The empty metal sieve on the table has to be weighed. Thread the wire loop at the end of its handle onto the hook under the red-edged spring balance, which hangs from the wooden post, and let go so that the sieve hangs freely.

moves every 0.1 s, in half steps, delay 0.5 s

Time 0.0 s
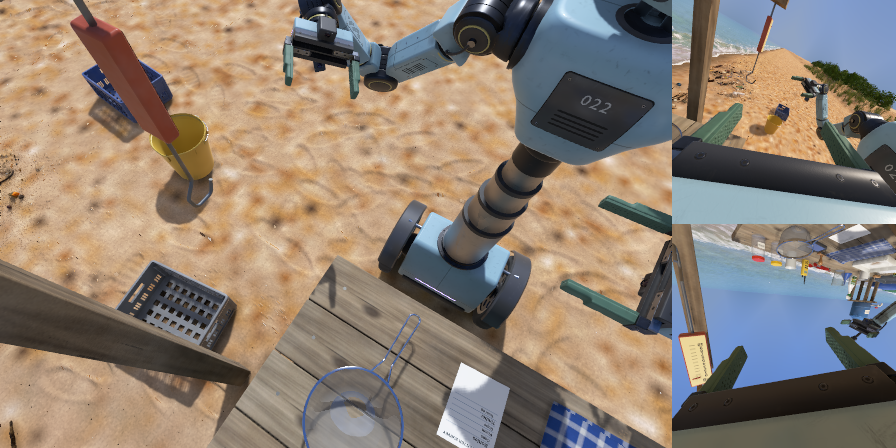C562 R495605372503509400595530506110e534659450 L575593292418507557554478581110e665647281

hold
R499504496501500508500
R498508488503500520500
R496514476505502537500
R494520466507502555497
R493528456511500573500
R494532447514498588500
R496534442517494596500
R498532441520490597500
R500532441521488594500
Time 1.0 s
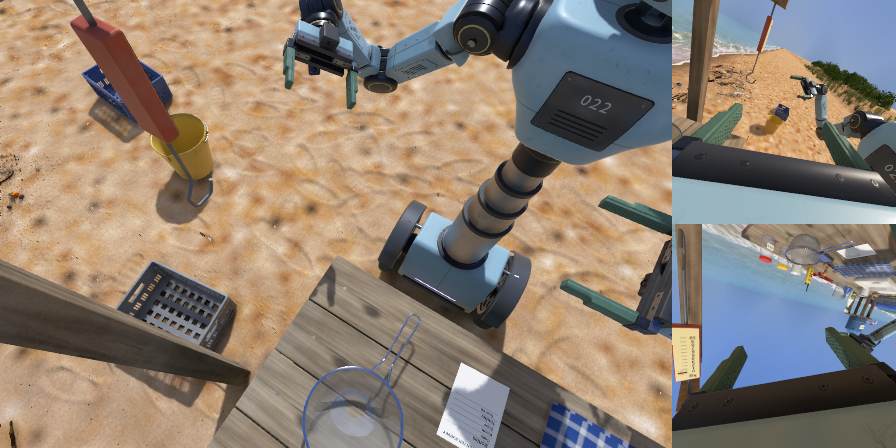C562 R494608367499513401584554506107e533660448 L575593292418507557554478581110e665647281

R502532440521486594497
R506528440523484594500
R508528440525482595500
R510528439527478594500
R513528440526476591497
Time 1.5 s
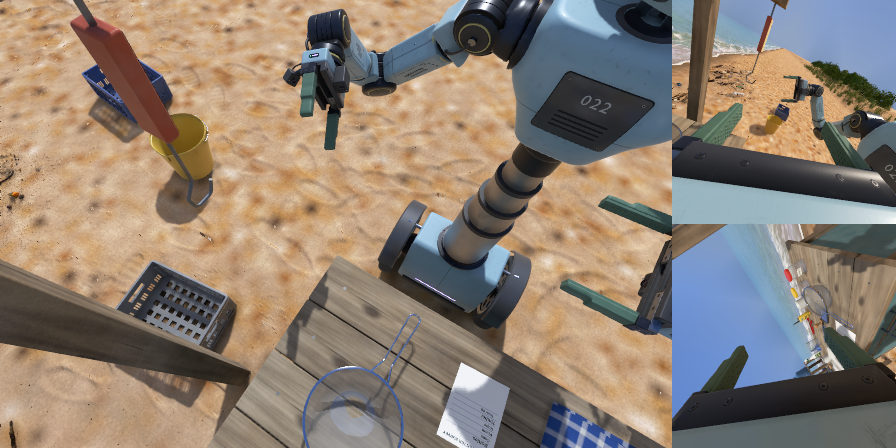C562 R493617352489524403514596522107e530659445 L575593292418507556554478581110e665647281

R517526441528474590500
R522526441530472589500
R523524441530470589500
R526526442531470587497
R529524443533468586500
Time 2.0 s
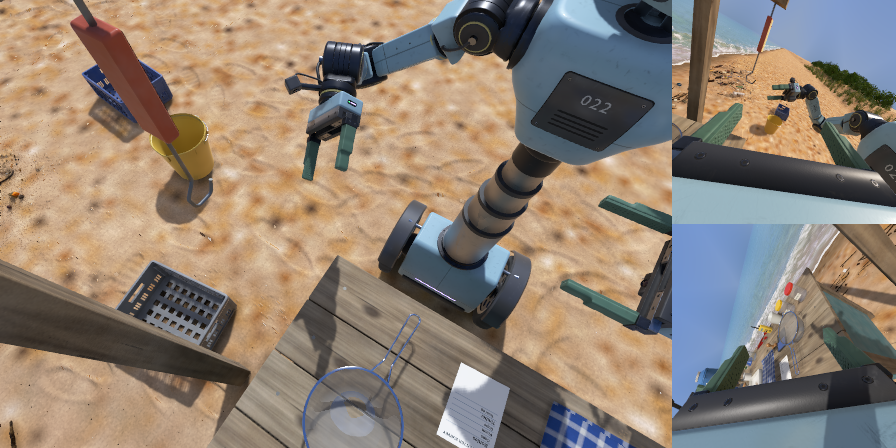C562 R495625335481533408433564537101e520651445 L575593292418507556554478581110e665647281

R530524442535466585500
R533526444537464585500
R537526444537462580500
R540526445539460580500
R543528447539460580496
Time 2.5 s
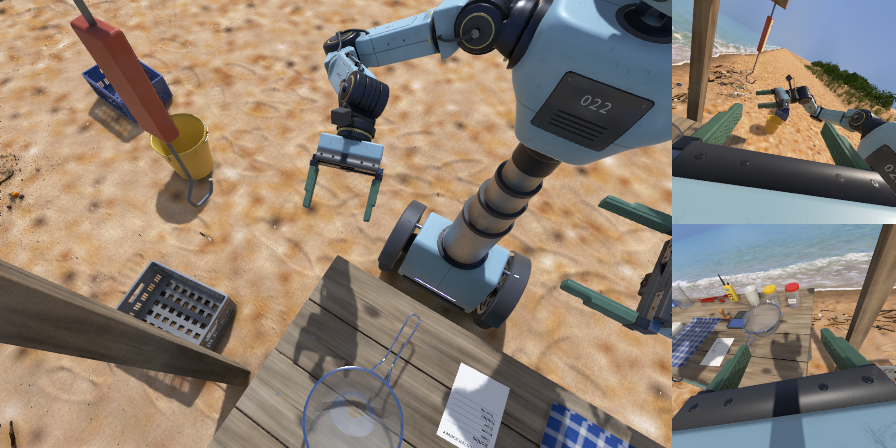C562 R502632319475541412403483519098e506637436 L575593292418507556554478581110e665647281

R544530450540458577500
R546530450542456576500
R546532452545454573500
R548534451546454571500
R546538452548452568500
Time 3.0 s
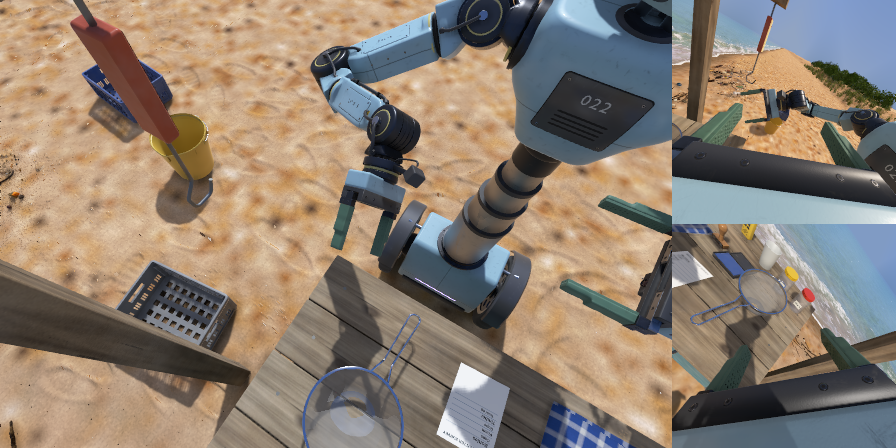C562 R511639304470550419444422472094e501637414 L575593292418507556554478581110e665647281

R546542452551452565497
R543546455552452558500
R543550453554450555500
R535550456551452548500
R526548461545458537497
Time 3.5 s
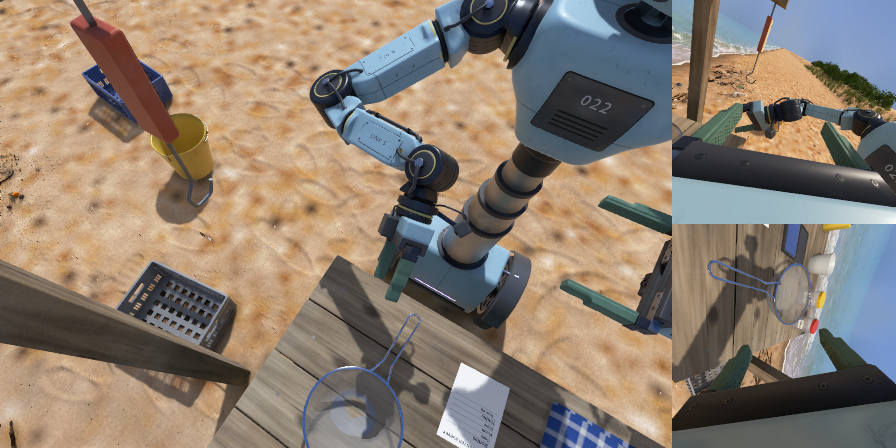C562 R523649291465561429520431431094e502633390 L575593292418507556554478581110e665647281

R517542471535468526500
R510532480522478515500
R504518488513488508500
hold
hold
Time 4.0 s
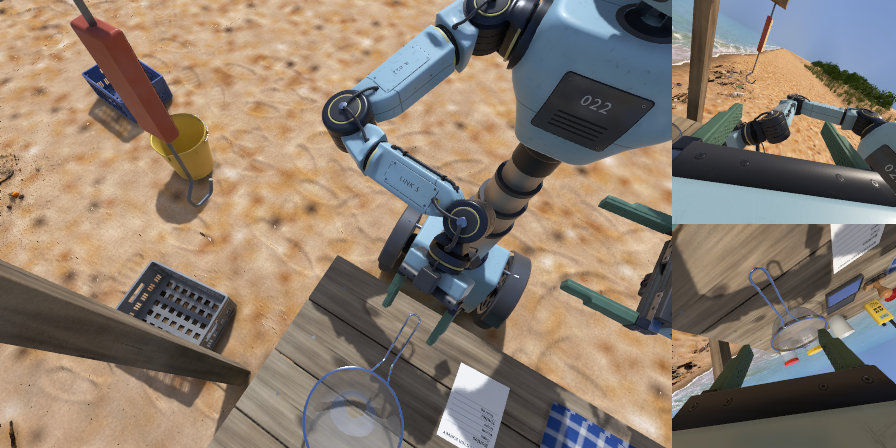C562 R532660280462573443569482430088e508627371 L575593292418507556554478581110e665647281

R500502500500500500494
R497508497
R492514494500500500495
R485524488
R481534481500498500494
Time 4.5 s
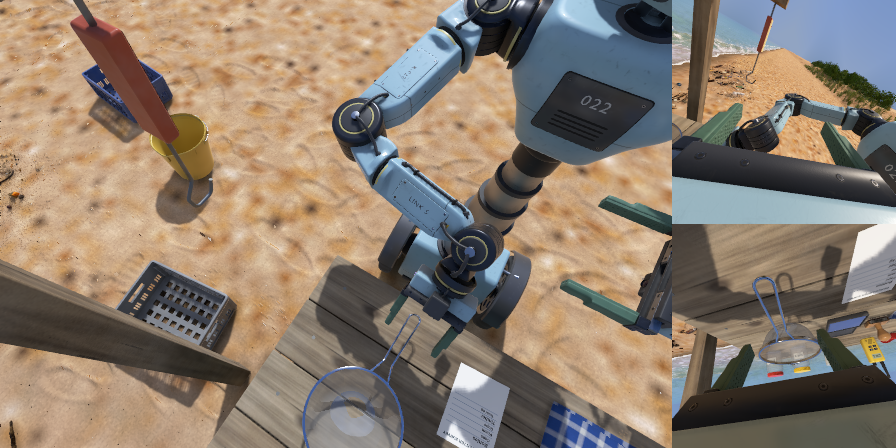C562 R534666276462578450580500439088e513624364 L575593292418507557554478581110e665647281

R479542476
R475544473500498500495
R478544474
R483538476500500500494
R487526481
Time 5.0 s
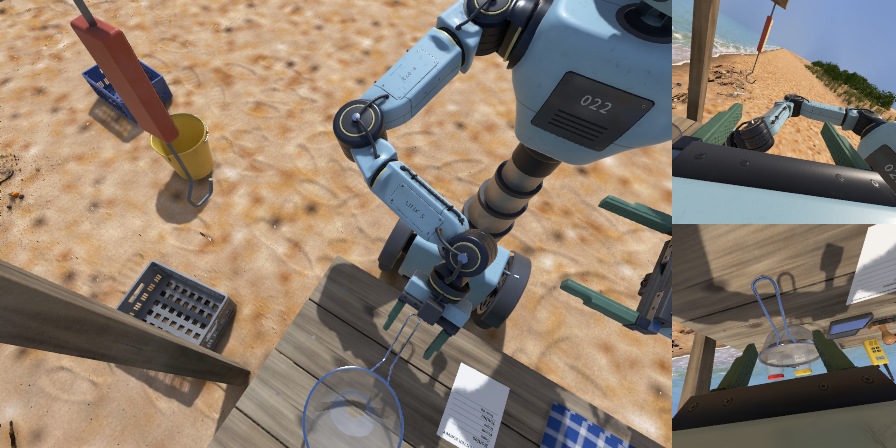C562 R532670274462578450580500439072e513626364 L575593292418507557554478581110e665647281

R490518489
R496510495
hold
hold
R500500500498500501460
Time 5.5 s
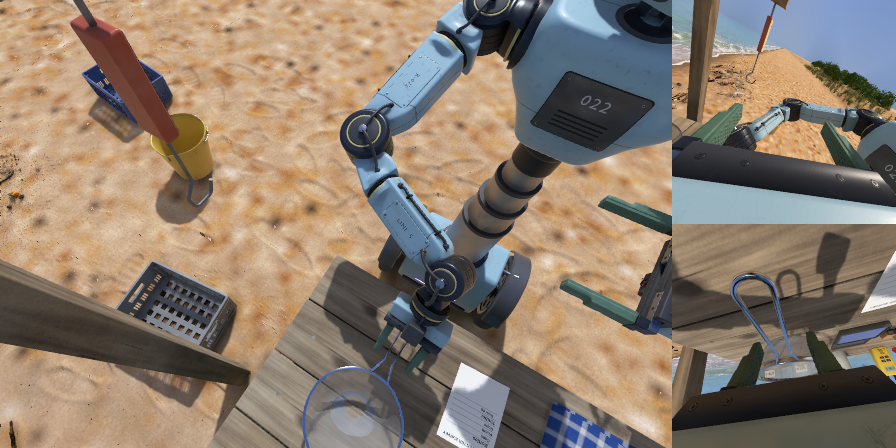C562 R526682267462578450580500440060e517630361 L575593292418507557554478581110e665647281

R500500500500500500460
R500500500500500500460
R500498500500500500461
R500500500
hold
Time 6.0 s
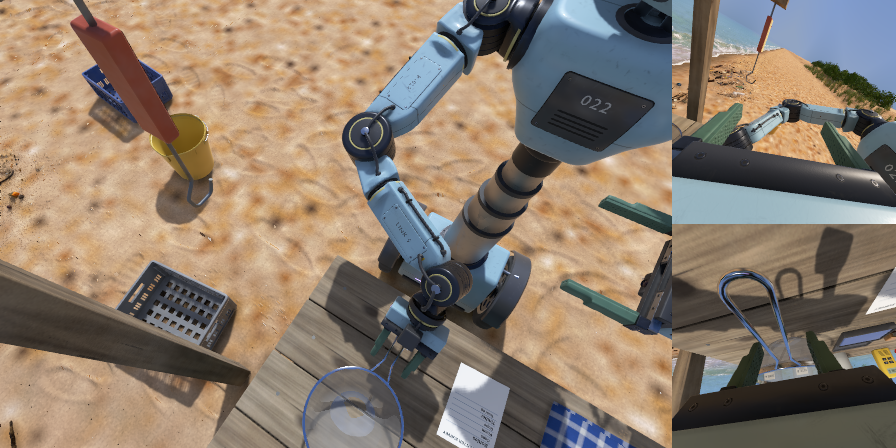C562 R526683266462577449580500440054e517630361 L575593292418507557554478581110e665647281

R500498500
R500490500
R498480501
R495464504497504499500
R492450507495508498500
R489446510492508494500
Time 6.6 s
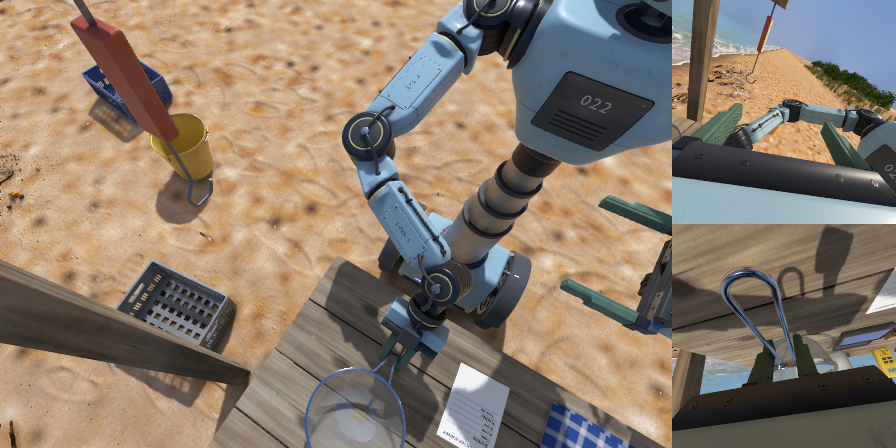C562 R526683266462578449580500440026e517630361 L575593292418507557554478581110e665647281

R485454516492510494500
R486466515492510496500
R489478510495506498500
R495488504
hold
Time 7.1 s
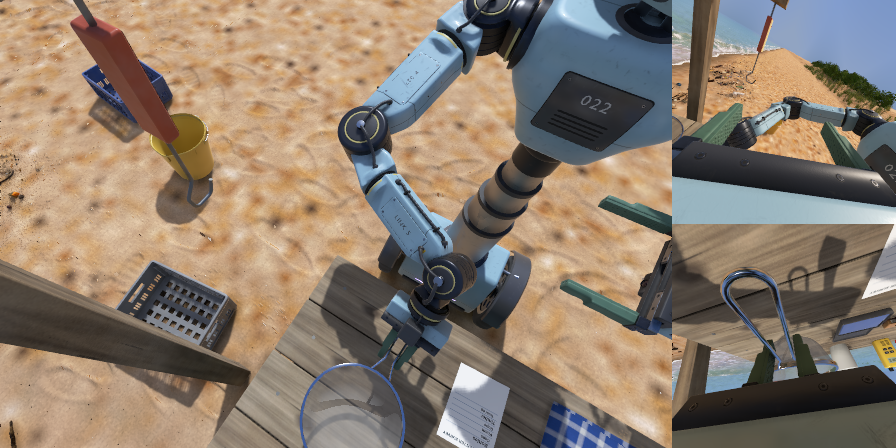C562 R524673267462577449578496437026e514627363 L575593292418507557554478581110e665647281

R500498500
hold
R499500503498502501500
R494496508497506497500
R489492517494510494500
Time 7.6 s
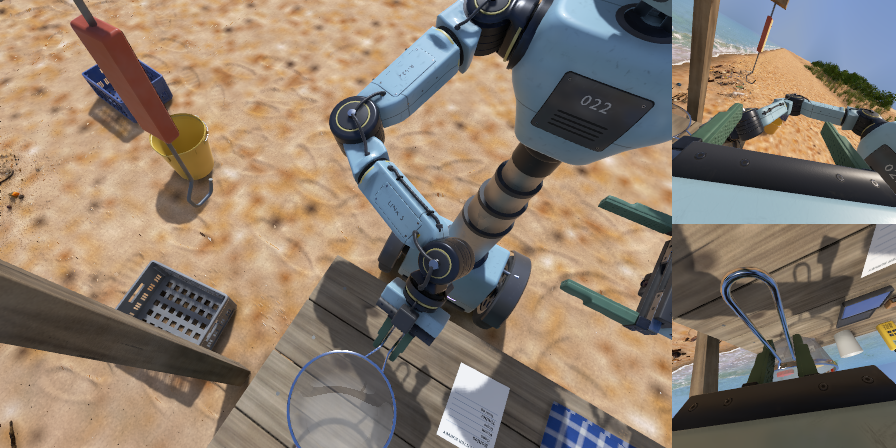C562 R522668270462577448574492434026e511625365 L575593292418507557554478581110e665647281

R480488526490516489500
R473486537488522485500
R466480548484530478500
R461478556482536474500
R456476560479540471500
R453476564478542469500
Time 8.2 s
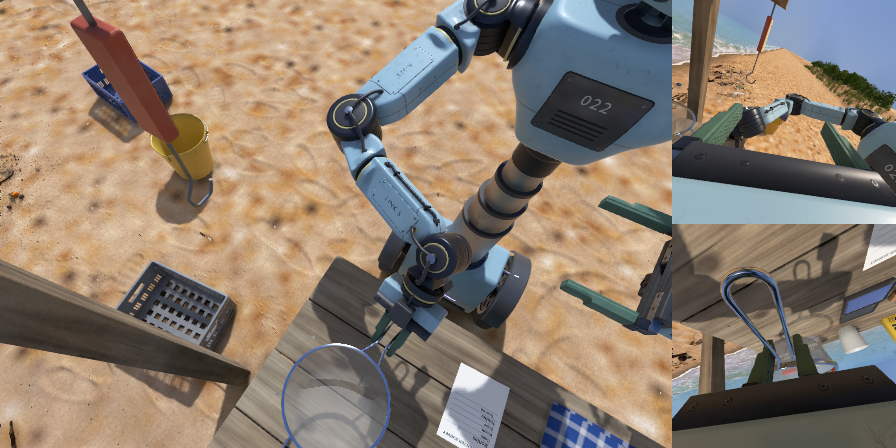C562 R520667272461576448570488430026e510625367 L575593292418507557554478581110e665647281

R453478566480544467500
R453478564480546467500
R455478563480546469500
R453478564482546468500
R455482563484546467500
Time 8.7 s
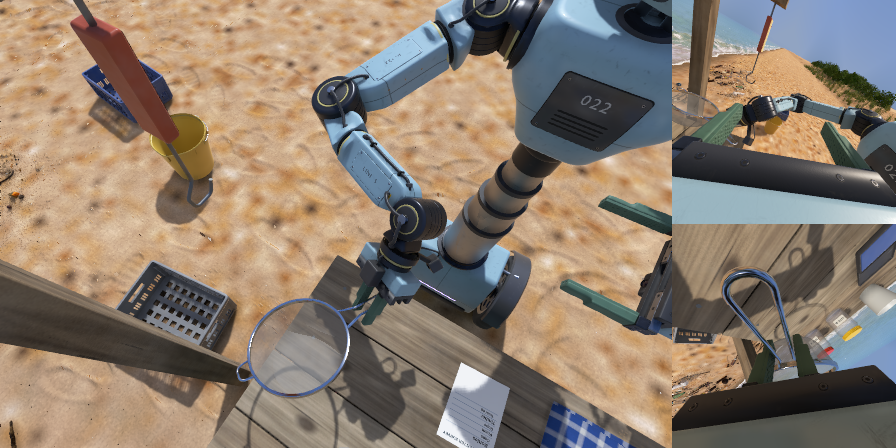C562 R509661289463577448534459415026e502628385 L575593292418507557554478581110e665647281

R455484563484546467500
R455484563486546467500
R453486564488548466500
R454488561489550468500
R454488561490550467500
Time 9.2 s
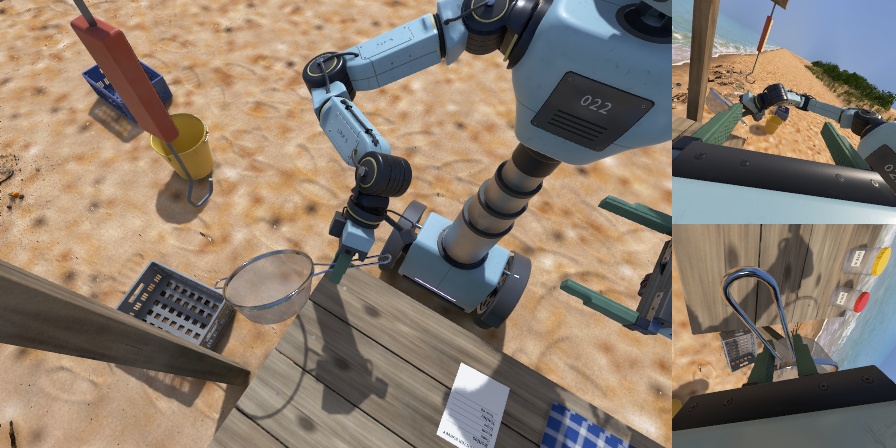C562 R496655306465580451481442420026e497627403 L575593292418507557554478581110e665647281

R454490561493550469500
R453492559496550470500
R453492559497552469500
R452494557499552468500
R452496555500552470500
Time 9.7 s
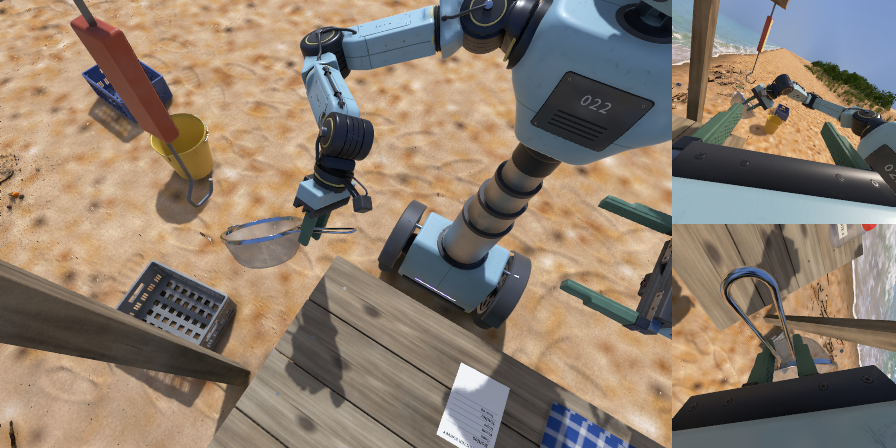C562 R484651323470585456432449448026e496622419 L575593292418507557554478581110e665647281

R451496554503554471500
R449496554508554474500
R450496552510554475500
R454496548511552477500
R454496544512550479500
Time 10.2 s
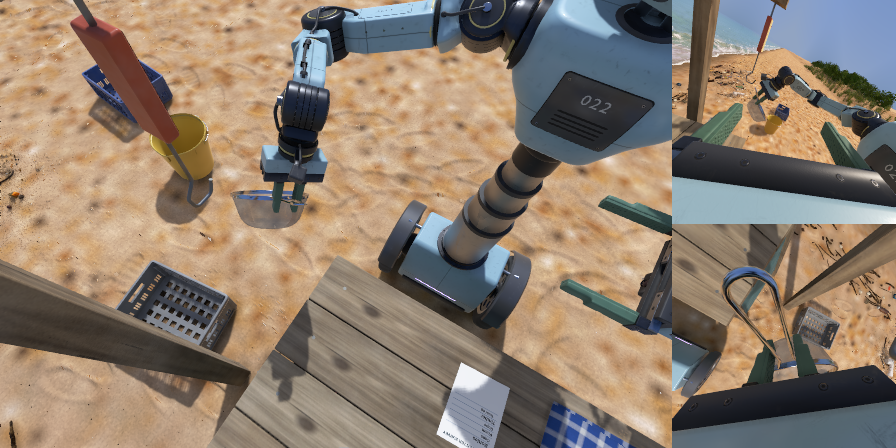C562 R472649339478592466404473490026e496617428 L575593292418507557554478581110e665647281

R460496538511542483500
R470498528510534488500
R478498521508524493500
R484498514507516495500
hold
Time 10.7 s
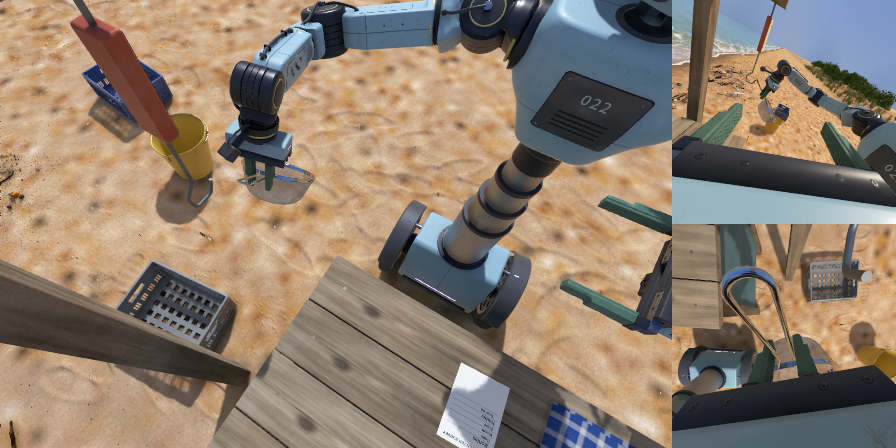C562 R459648352488598483407496537026e495616426 L575593292418507557554478581110e665647281

R498500501502502499500
R500498500
hold
R500500500
R495504498501500497500
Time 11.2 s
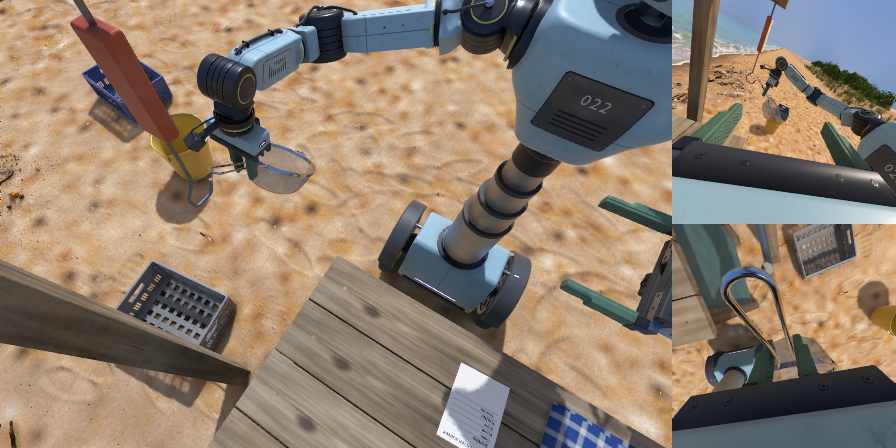C562 R453648357493599491416499555026e495616422 L575593292418507557554478581110e665647281

R490508495
R487512494
R489516493
R493516492
R495518493
R495518493499500503500
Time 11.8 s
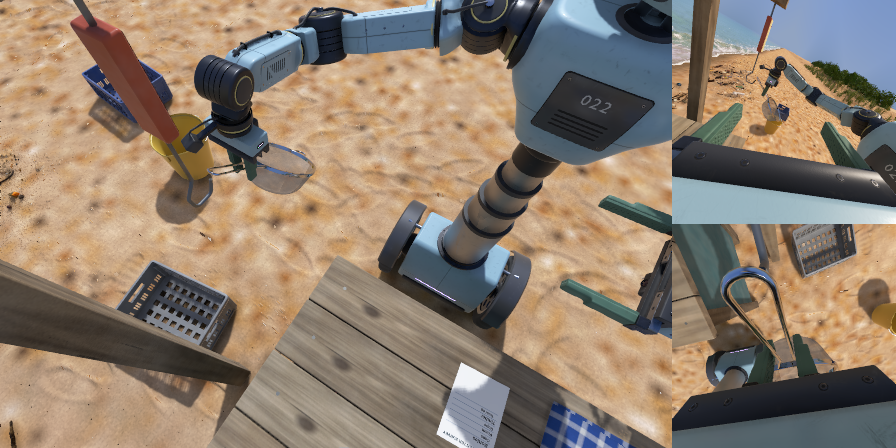C562 R452649357494599491417500555026e495616421 L575593292418507557554478581110e665647281

R495518491497500503500e501502504
R492518490493500505500e501500508
R491520486491500505500
R490522484487500507500
R489522481483500510500
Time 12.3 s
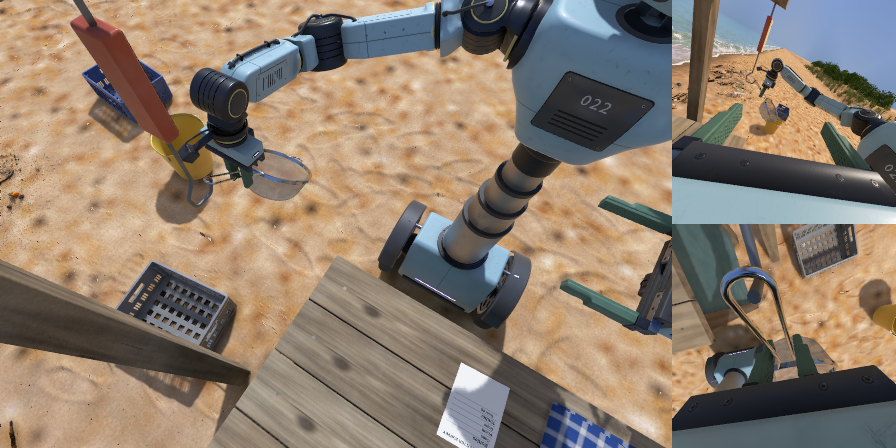C562 R450654355494599491417500555026e495618419 L575593292418507557554478581110e665647281

R486522479479500514500
R485522476478500514500
R484518474476498515500
R484514472474498516500
R481510471474500516500
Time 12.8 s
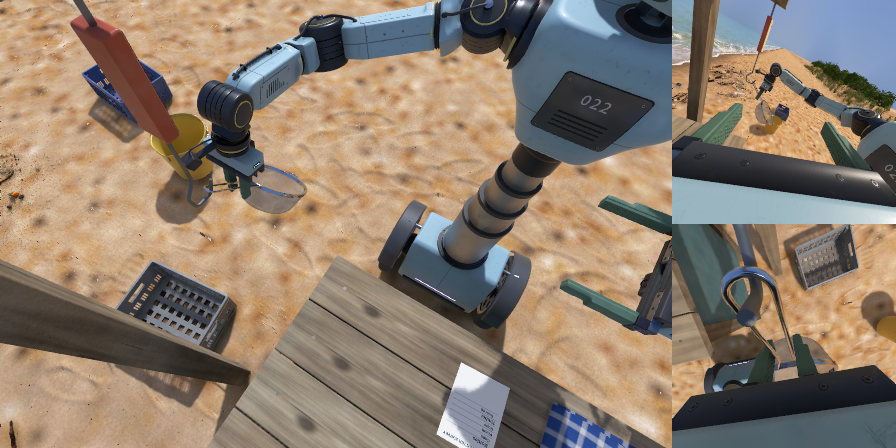C562 R447659351488598482417500555026e495619421 L575593292418507557554478581110e665647281

R480508469474500516500
R482508468476500515500
R483506470476500517500
R484504472476500515500
R485504476478500514500
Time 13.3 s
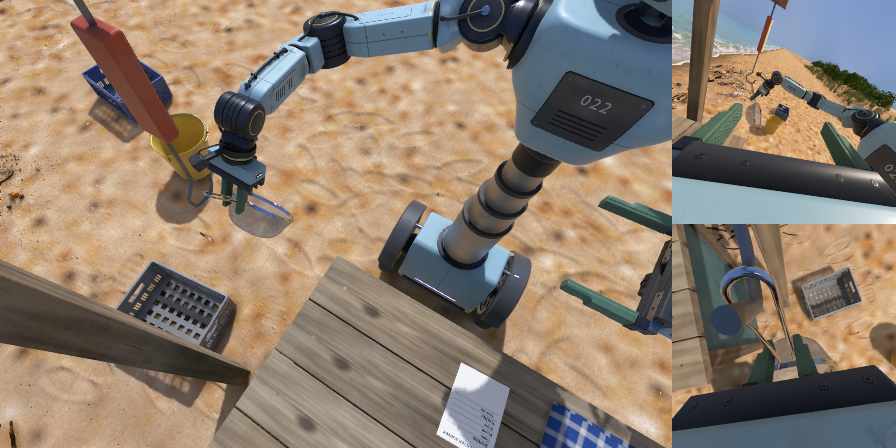C562 R442664344473587459417500555026e497622428 L575593292418507557554478581110e665647281

R487502481484500510500
R491500486489500506500
R495500493495500504500
R501500497
hold
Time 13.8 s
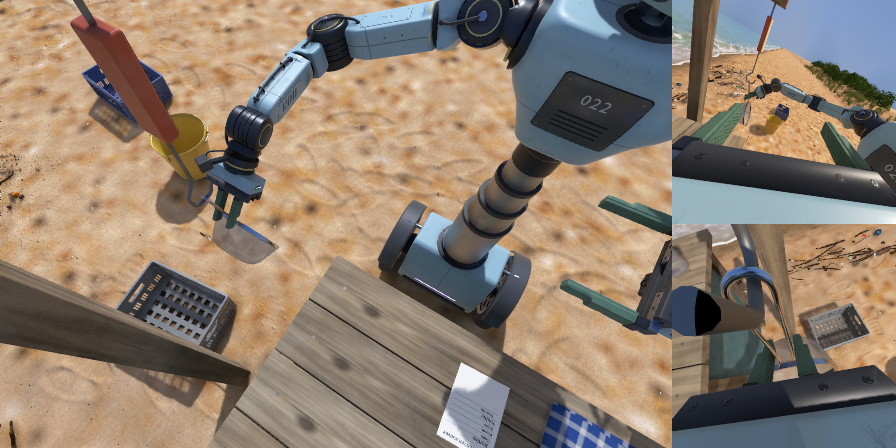C562 R437666336461570441417500555026e499626431 L575593292418507557554478581110e665647281

hold
R500500500500500500529
hold
hold
hold
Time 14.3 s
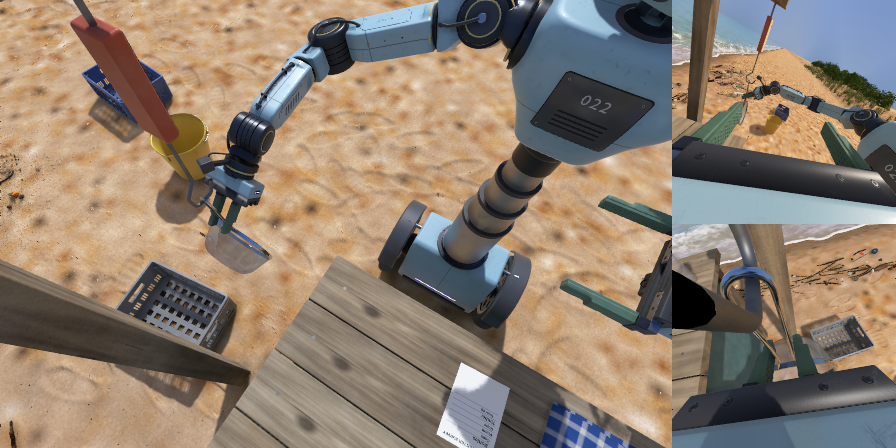C562 R436666334459566437417500555026e500627430 L575593292418507557554478581110e665647281

hold
hold
hold
hold
R501500502500500500517
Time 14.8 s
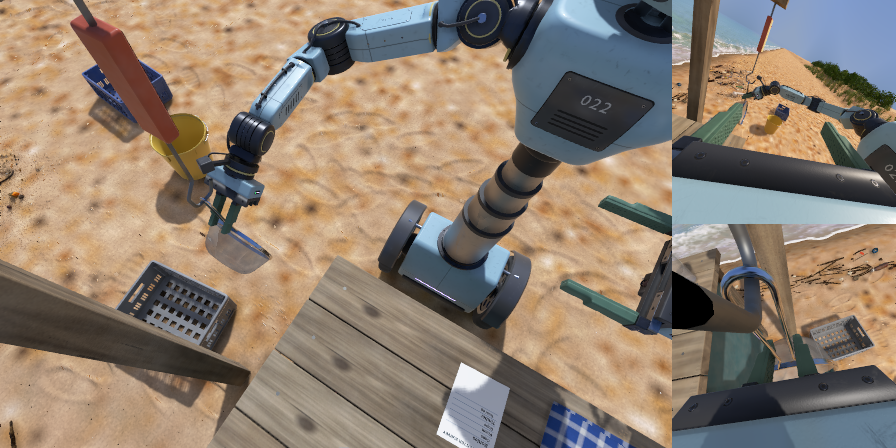C562 R436666334459566437417500555032e500627430 L575593292418507557554478581110e665647281

R505496509
R513488519500500500511
R523480534
R532472548498500501507
R543464561
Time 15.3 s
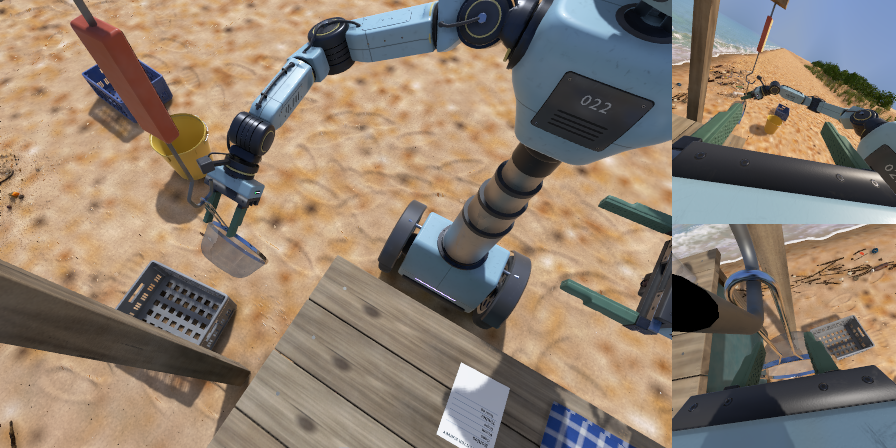C562 R436666334459566437417500555061e500627430 L575593292418507557554478581110e665647281

R553458566500500500508
R559454564e517344553
R562458561499500498508e529346541
R556462555499500498500e534384530
R550470546501500497508
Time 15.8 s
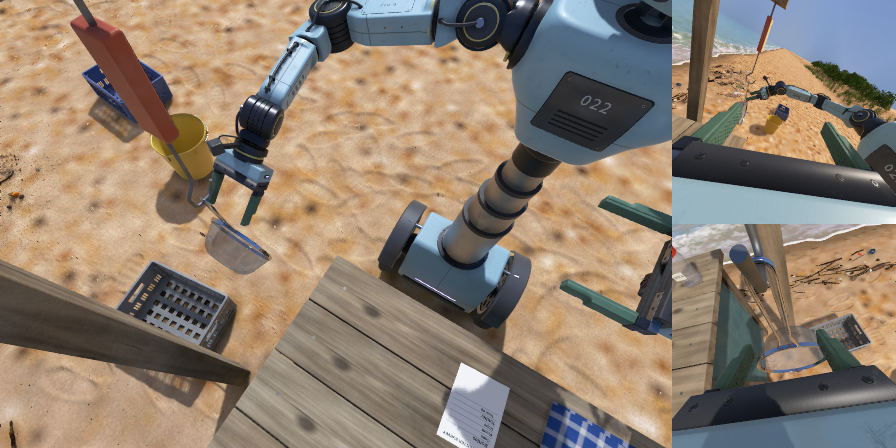C562 R442661342458566437417500555087e500620440 L575593292418507557554478581110e665647281

R535476532
R524486521
R512492510
hold
hold
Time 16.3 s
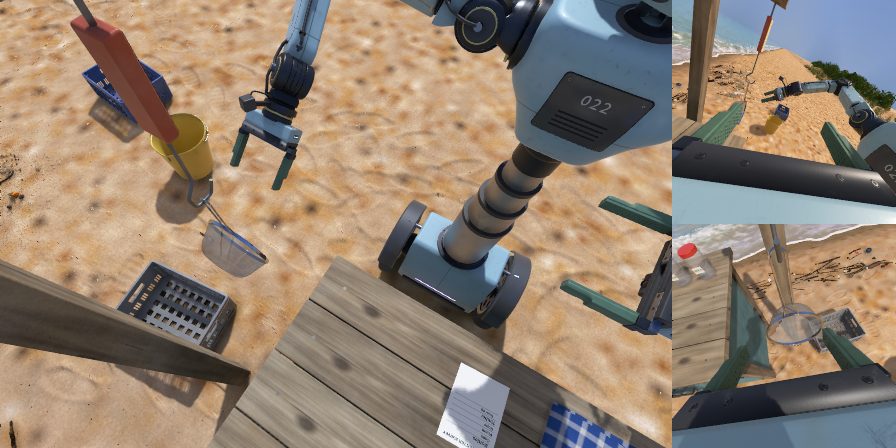C562 R458650358458566437417500555109e506584453 L575593292418507557554478581110e665647281

hold
hold
hold
hold
hold
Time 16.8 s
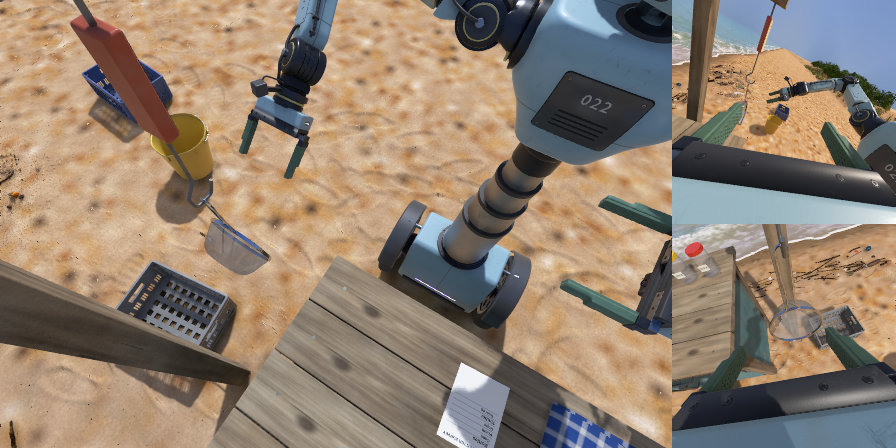C562 R462647362459566438417500555110e511576457 L575593292418507557554478581110e665647281

hold
hold
hold
hold
hold
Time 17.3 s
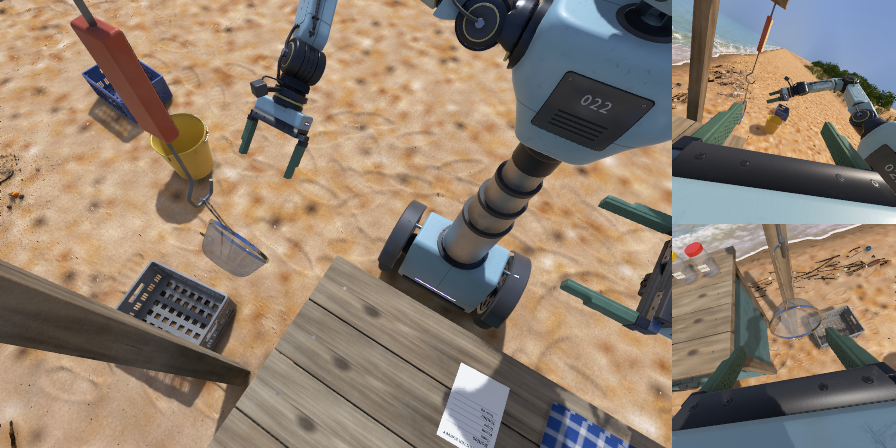C562 R462647362459566438417500555110e511576457 L575593292418507557554478581110e665647281

hold
hold
hold
hold
hold
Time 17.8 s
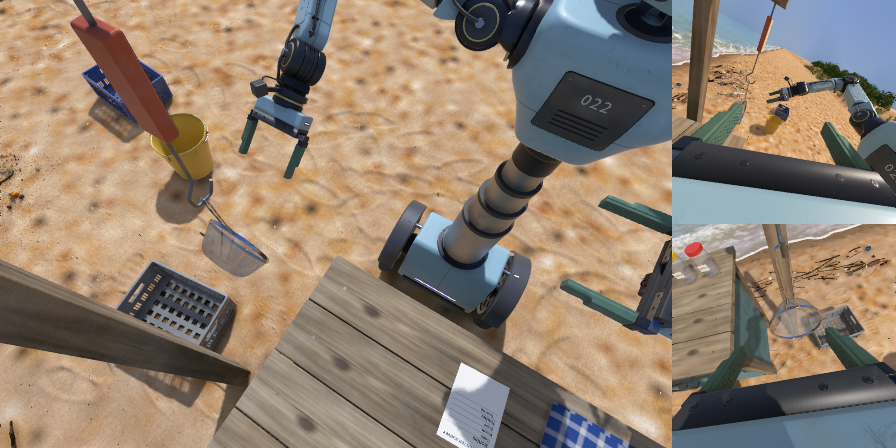C562 R462647362459566438417500555110e511576457 L575593292418507557554478581110e665647281

hold
hold
hold
hold
hold
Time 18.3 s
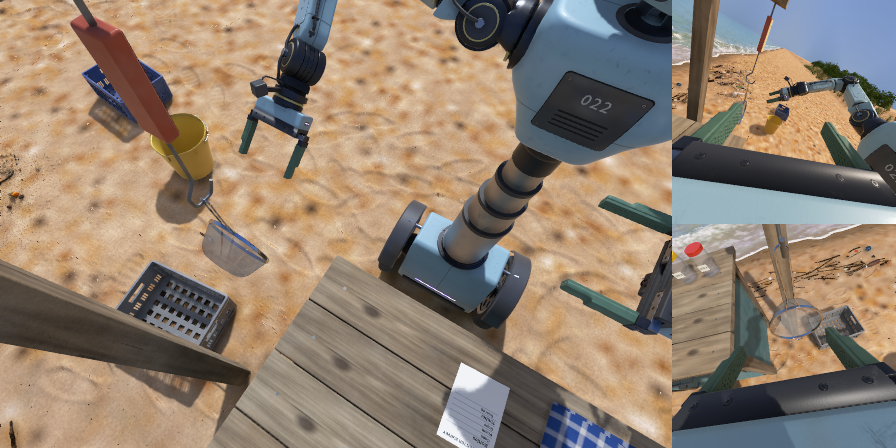C562 R462647362459566438417500555110e511576457 L575593292418507557554478581110e665647281

done
